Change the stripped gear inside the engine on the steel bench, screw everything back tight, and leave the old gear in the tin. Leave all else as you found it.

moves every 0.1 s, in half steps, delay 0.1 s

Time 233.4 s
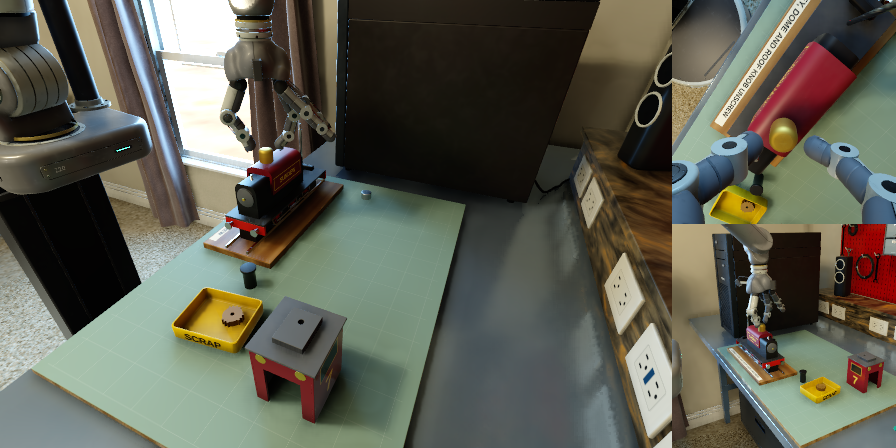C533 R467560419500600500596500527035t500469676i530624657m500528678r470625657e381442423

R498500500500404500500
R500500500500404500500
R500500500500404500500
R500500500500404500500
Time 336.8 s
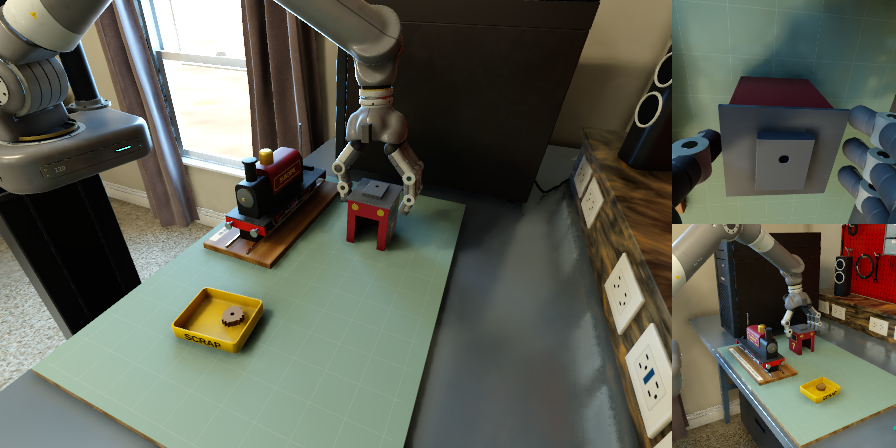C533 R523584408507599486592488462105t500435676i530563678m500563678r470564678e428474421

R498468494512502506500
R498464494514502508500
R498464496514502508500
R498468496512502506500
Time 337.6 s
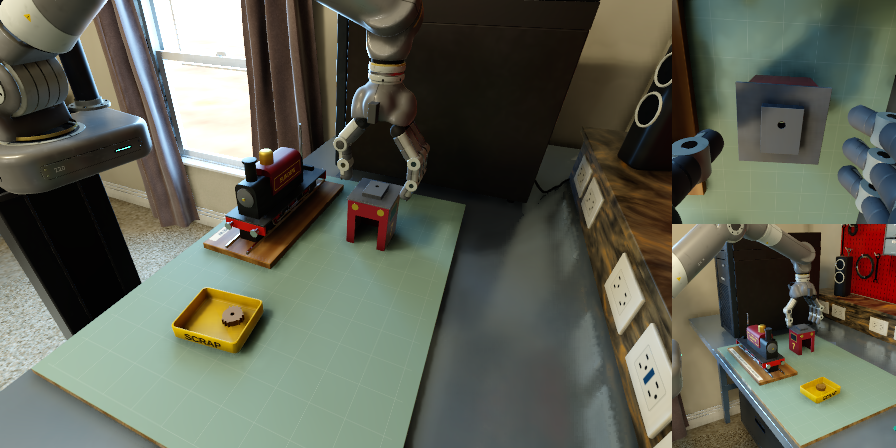C533 R522573407500600499591499459105t500434676i530563678m500563678r470564678e428475415

Rt500504500i500496500m500495500r500496500
Rt500512500i500488500m500487500r500488500
Ri500488500r500488500
Rt500509500i500488500m500488500r500488500
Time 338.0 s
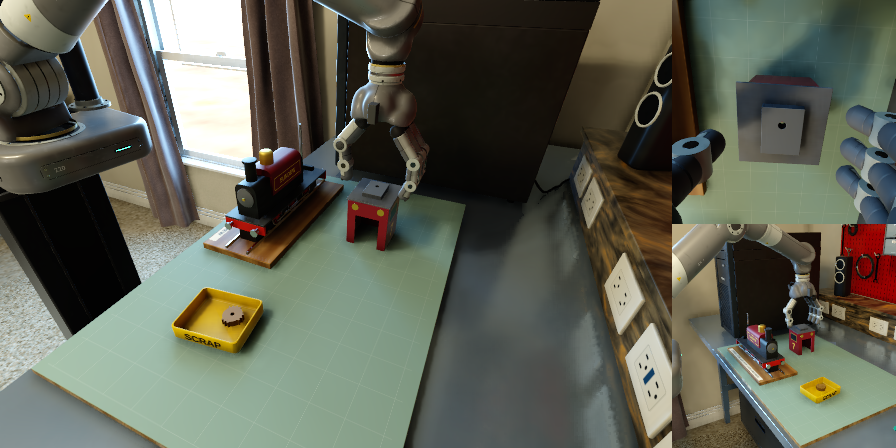C533 R522573407500600499591499459098t500438676i530559678m500559678r470560678e428475415

Rt500505500i500488500m500488500r500488500
Rt500504500i500488500m500488500r500488500
Rt500506500i500488500m500489500r500488500
Rt500511500i500495500m500495500r500495500
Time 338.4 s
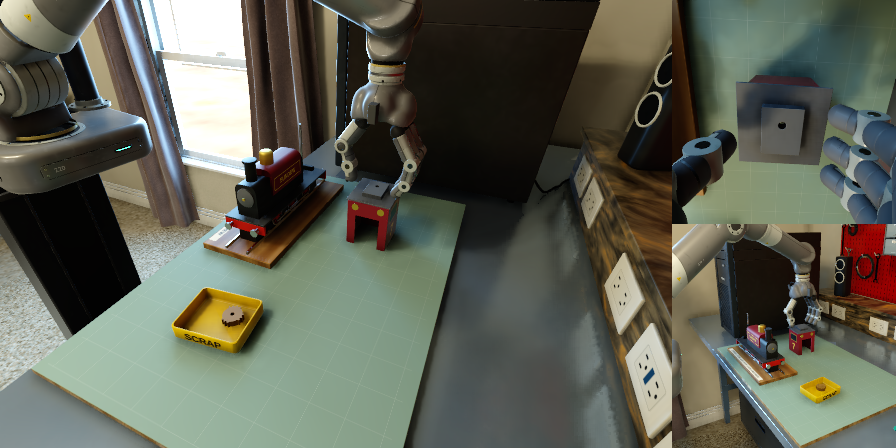C533 R522573407500600499591499459071t500447676i530542678m500542678r470543678e428475415

Rt500512500i500496500m500496500r500495500
Rt500507500i500499500m500500501r500499500
Rt500505499i500495499m500495499r500494499
Rt500503500i500499500m500499500r500498500
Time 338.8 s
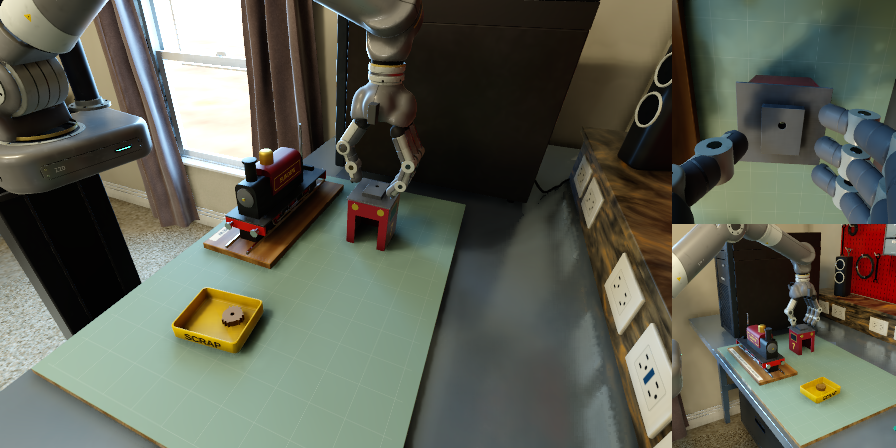C533 R522573407500600499591499459057t500457676i530538678m500538678r470538678e428475415

Rt500506499i500497499m500496499r500497499
Rt500515497i500493499m500493499r500494499
R500500500t500502500i500499500m500499500r500499500
R500506500504500500500i500502501m500503501r500502501
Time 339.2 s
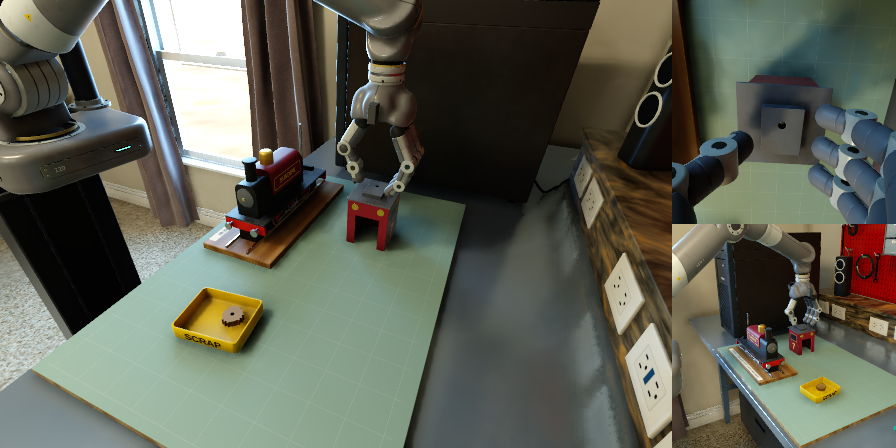C533 R522573407500600499591499459047t500463675i530534677m500534677r470534677e428475415

R500512502506502498500r500504501
R500514502506502496500t500497501
R500510502m500501500
R500510500504500498500i500501500
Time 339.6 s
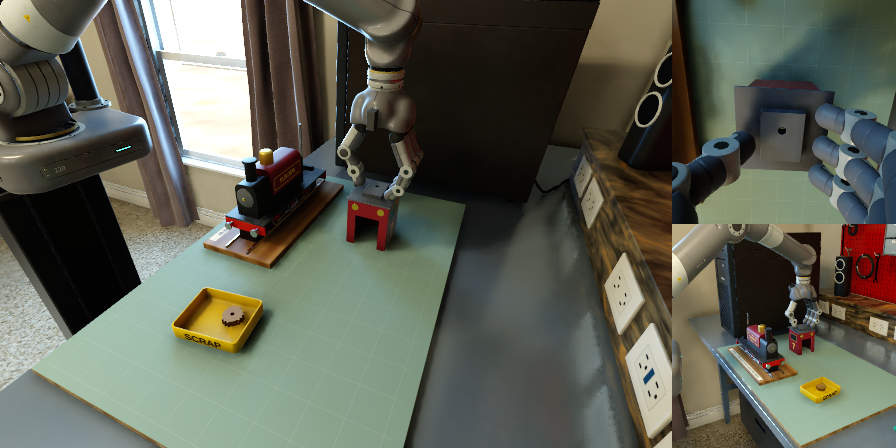C533 R522576408502600503591499458051t500462675i530535678m500536678r470535678e428475413

R500510500504500498500
hold
hold
hold
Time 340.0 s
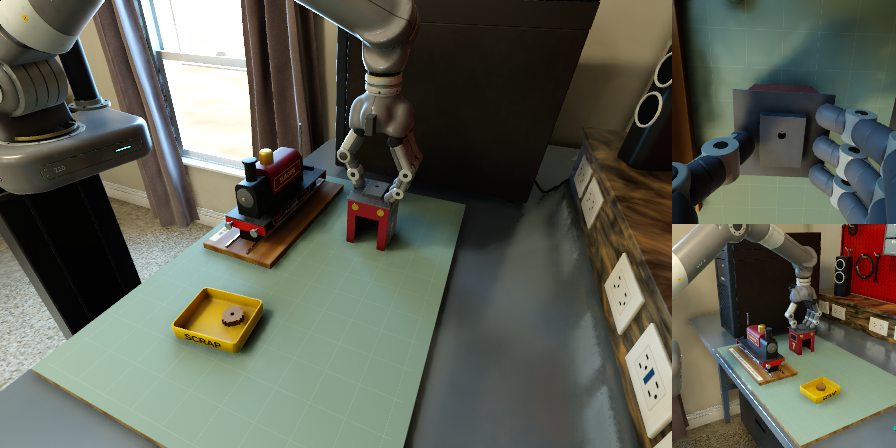C533 R522577408503600505591499458051t500462676i530535678m500536678r470536678e427475412

Rt500505500i500495500m500495500r500495500
hold
Rm500495500r500495500
R500504500t500505500i500495500m500495500r500495500
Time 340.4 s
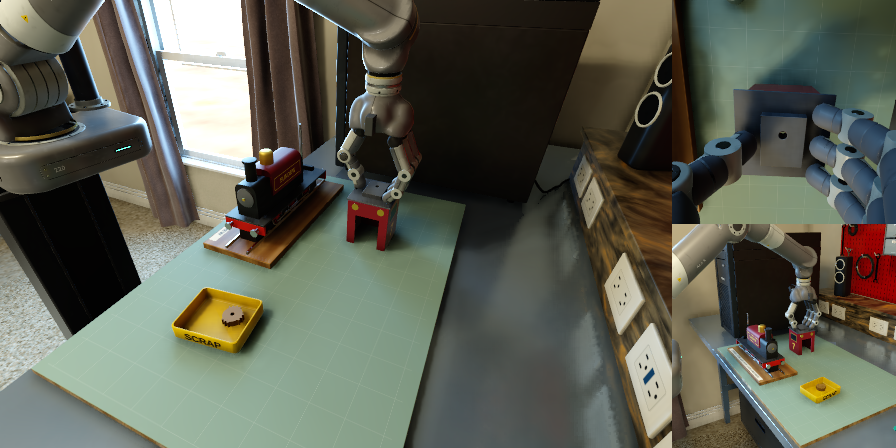C533 R522577408503600505591499458045t500465676i530532678m500532678r470532678e427475412

Rm500496500
Rt500501500i500499500m500499500r500499500
Rt500510498i500495499m500495499r500495499
Rt500519494i500491497m500491497r500491497
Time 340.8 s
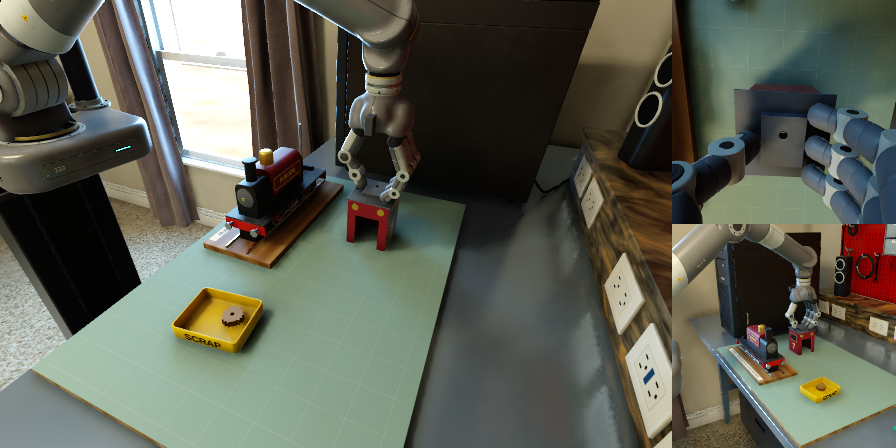C533 R522577408503600505591500458037t500468675i530528678m500529678r470528678e427475412

Rt500521493i500490497m500489497r500490497
Rt500513496i500493498m500492498r500494498
Rt500510498i500494499m500493499r500496500
Rt500505499i500496499m500495499r500499500
Rt500501500i500498500m500498500r500501501
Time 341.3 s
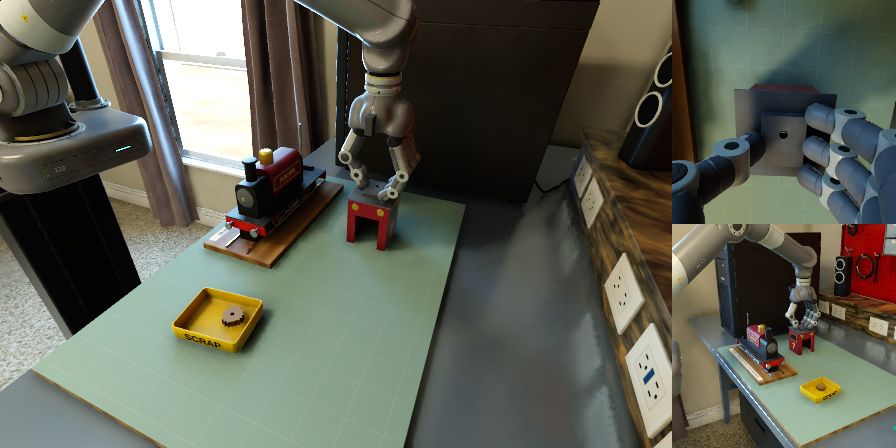C533 R522577408503600505591499458031t500472675i530526677m500527678r470524677e427475412

Ri500499500
R500504498
hold
R498504496t500502500
Rr500501500
R498504496t500501500i500499500
R498506496
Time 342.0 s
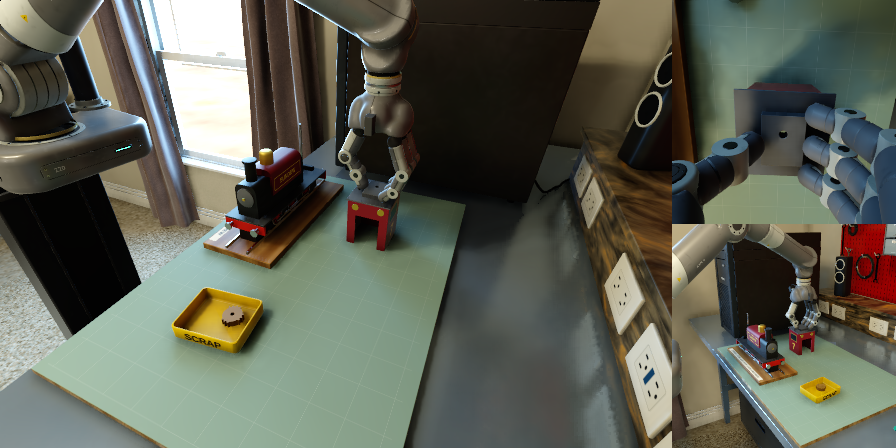C533 R522577407503600505591499458033t500471675i530526677m500527678r470525678e427475412

R500506498496500502500m500499499
R500508498494500504500m500499500
R500508500492500504500
Rt500502500m500498500r500499500
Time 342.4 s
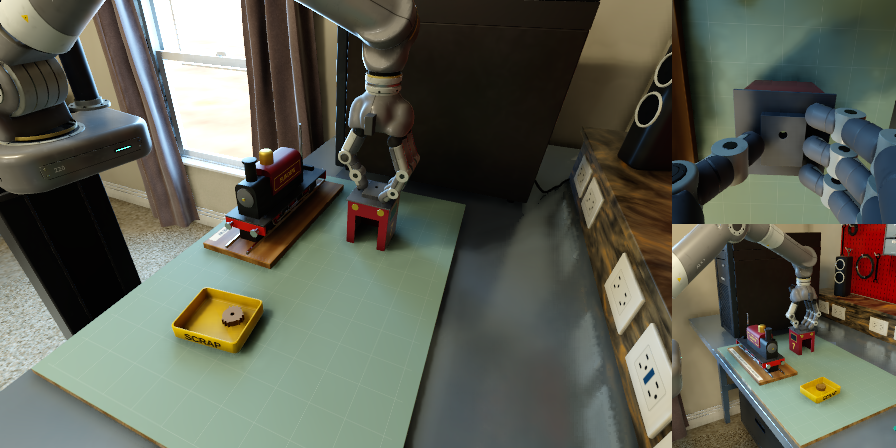C533 R522577407502600503591499458033t500470675i530526677m500527678r470526678e428475413

Rt500503500
hold
Rt500502500
hold
Rt500501500i500500501m500499499r500501500
R498506498t500500501
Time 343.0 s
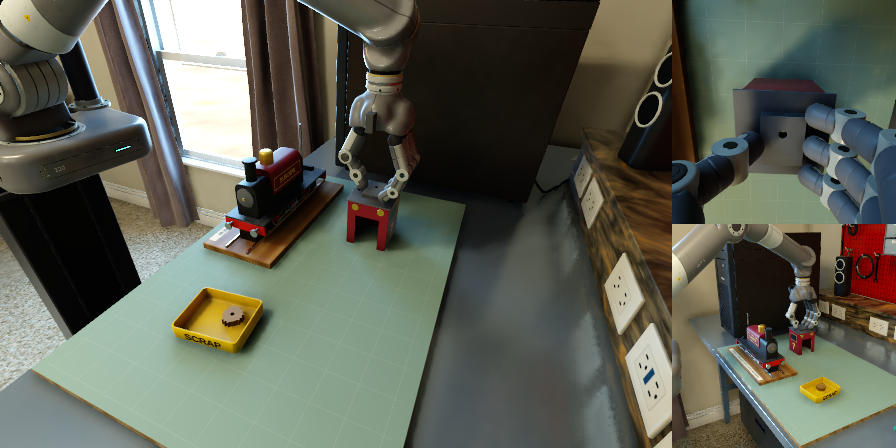C533 R522577407501600501591499458033t500470675i530526677m500527678r470525677e428475414

R498504496
Rm500499500
Rt500501500i500499500
R500502500t500500499i500501500m500501501r500502501
R500504500
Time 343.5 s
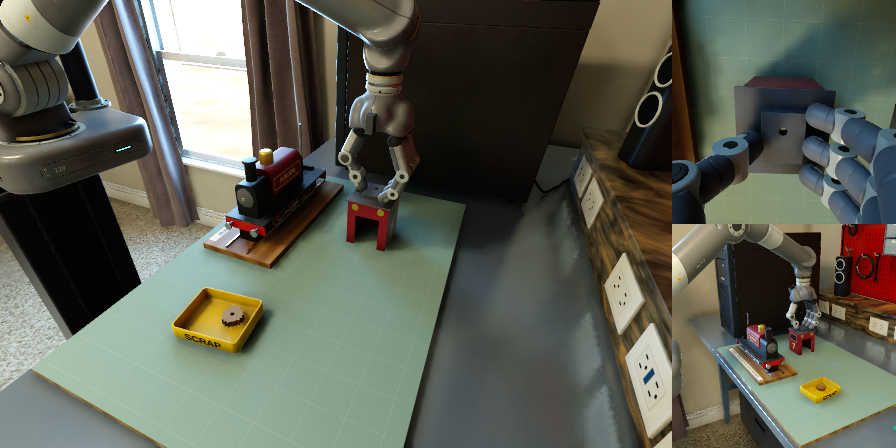C533 R522577407501600501591499458033t500470676i530527678m500527677r470526678e428476414

R500506500i500501500m500501501
Rm500501501r500501500
Rt500501501
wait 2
Rt500491501i500510500m500510500r500509500
Rt500479500i500518499m500517499r500517500
